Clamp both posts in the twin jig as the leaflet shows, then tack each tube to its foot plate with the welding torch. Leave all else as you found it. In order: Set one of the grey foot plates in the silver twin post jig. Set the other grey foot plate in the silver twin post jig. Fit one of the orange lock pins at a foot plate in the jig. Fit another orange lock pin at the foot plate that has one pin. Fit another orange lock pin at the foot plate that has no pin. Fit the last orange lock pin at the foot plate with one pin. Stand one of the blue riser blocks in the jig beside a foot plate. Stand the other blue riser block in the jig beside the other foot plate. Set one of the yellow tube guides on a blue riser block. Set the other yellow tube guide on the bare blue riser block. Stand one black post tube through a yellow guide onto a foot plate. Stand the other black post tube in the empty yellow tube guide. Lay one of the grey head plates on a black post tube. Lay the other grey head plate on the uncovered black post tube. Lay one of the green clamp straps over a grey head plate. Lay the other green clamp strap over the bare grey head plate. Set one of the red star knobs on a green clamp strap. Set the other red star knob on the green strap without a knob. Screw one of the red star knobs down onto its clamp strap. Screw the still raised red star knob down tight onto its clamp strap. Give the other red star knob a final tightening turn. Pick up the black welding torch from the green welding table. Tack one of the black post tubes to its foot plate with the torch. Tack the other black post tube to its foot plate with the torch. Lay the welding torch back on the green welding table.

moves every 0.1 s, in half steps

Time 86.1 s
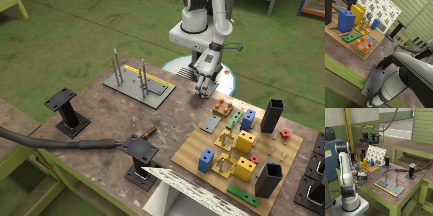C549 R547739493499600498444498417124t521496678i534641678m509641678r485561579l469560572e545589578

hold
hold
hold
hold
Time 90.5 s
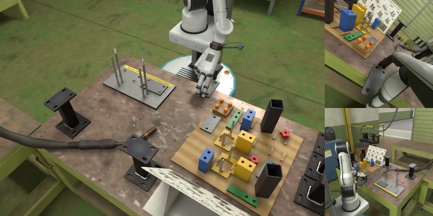C549 R548739495499600499444498417135t521491677i534647678m509647677r485561579l469560572e545589579

hold
hold
hold
Rm499499501
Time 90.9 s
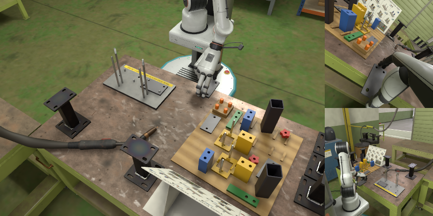C549 R548739495499600499444498417135t521491677i534647678m509647677r485561579l469560572e545589579

hold
hold
Rm500499500
hold
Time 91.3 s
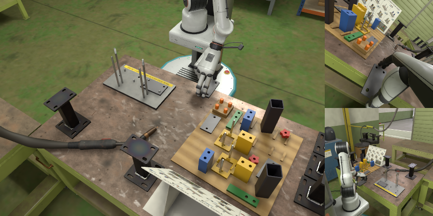C549 R548739495499600499444498417135t521491677i534647678m508647678r485561579l469560572e545589579

hold
hold
hold
hold
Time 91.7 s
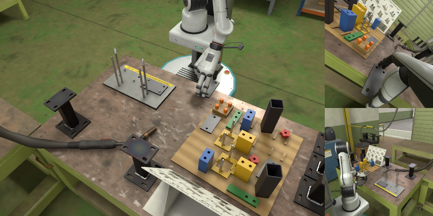C549 R548739495499600499444498417135t521491677i534647678m509647678r485561579l469560572e545589579

hold
hold
hold
hold
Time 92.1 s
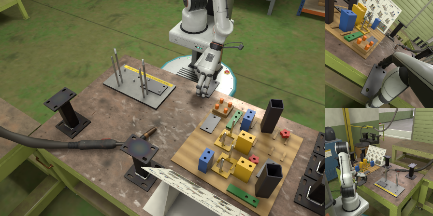C549 R548739495499600499444498417135t521491677i534647678m509647678r485561579l469560572e545589579

Rm501499500
hold
hold
hold
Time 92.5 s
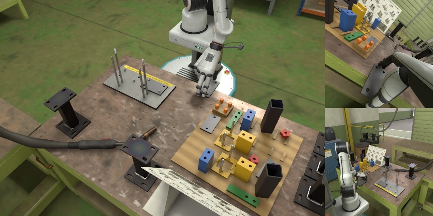C549 R548739495499600499444498418134t521491677i534647678m509647678r485561579l469560572e545589579

hold
hold
hold
hold
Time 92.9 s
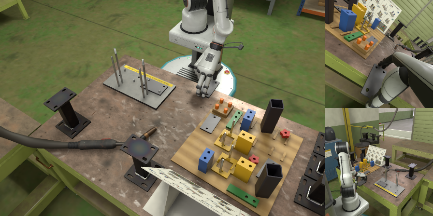C549 R548739495499600499443498418134t521491677i534647678m509647678r485561579l469560572e545589579

Rm500500499
hold
Rm499500500
Rt500498500m500501501r500499502l500499502
